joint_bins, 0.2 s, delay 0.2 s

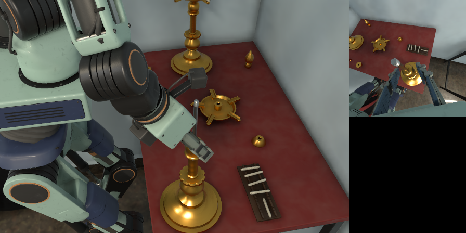R joints 57 16 -8 134 50 44 -136, 298 -233 958, 44 25 -86, 50 -87 1, 54. Torso joints 375. Base. Camera 193 -650 1466, 12 69 -71, 99 -17 0

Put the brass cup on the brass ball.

125 120 125 109 98 156 137 100 128 128 128 128
